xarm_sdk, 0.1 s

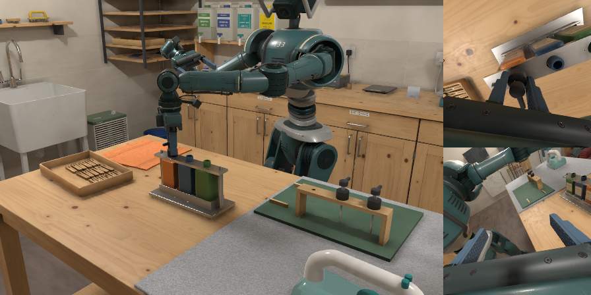R 393 -53 316, -36 88 -32, 93 31 -22, 110. L 607 300 147, 0 0 -100, 9 100 0, 31. Base. Camera 883 1449 565, -33 -88 -33, -93 36 -1
right.set_servo_cartesian([392.9, -53.3, 316.1, -145.8, -67.3, 76.2])
right.set_gripper_position(850)
left.set_servo_cartesian([606.9, 300.4, 147.2, 179.9, 0.0, 175.1])
left.set_gripper_position(239)
base.move(0.0, 0.0, 0.0)

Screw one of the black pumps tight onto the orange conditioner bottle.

right.set_servo_cartesian([392.9, -53.4, 316.1, -145.8, -67.3, 76.2])
left.set_servo_cartesian([607.2, 299.6, 147.3, 180.4, 0.2, 175.2])
left.set_gripper_position(548)
base.move(0.1, -0.2, 0.0)
